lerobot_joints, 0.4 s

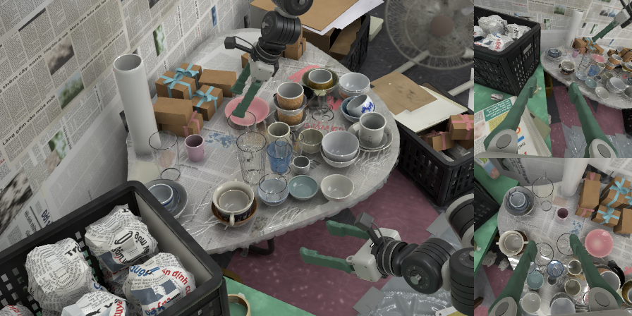R joints 62 67 -82 78 -12 -22 -77, 486 -645 262, 42 -19 -89, -29 -95 7, 74. L joints 42 9 -50 74 -17 -9 9, 502 -113 303, 42 -78 -47, -88 -47 0, 72. Torso joints 385. Camera 859 557 1300, -20 -68 -71, -94 34 -6
{"right_j1.pos": 61.8, "right_j2.pos": 67.3, "right_j3.pos": -82.1, "right_j4.pos": 78.4, "right_j5.pos": -12.2, "right_j6.pos": -22.4, "right_j7.pos": -77.4, "right_grip.pos": 59, "left_j1.pos": 42.4, "left_j2.pos": 8.8, "left_j3.pos": -50.4, "left_j4.pos": 73.7, "left_j5.pos": -17.3, "left_j6.pos": -8.9, "left_j7.pos": 9.4, "left_grip.pos": 58, "t1.pos": 385.5}

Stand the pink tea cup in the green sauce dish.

{"right_j1.pos": 61.9, "right_j2.pos": 67.5, "right_j3.pos": -82.3, "right_j4.pos": 77.9, "right_j5.pos": -11.8, "right_j6.pos": -21.2, "right_j7.pos": -78.8, "right_grip.pos": 59, "left_j1.pos": 42.4, "left_j2.pos": 8.9, "left_j3.pos": -50.3, "left_j4.pos": 73.9, "left_j5.pos": -17.3, "left_j6.pos": -9.0, "left_j7.pos": 9.4, "left_grip.pos": 58, "t1.pos": 385.5}
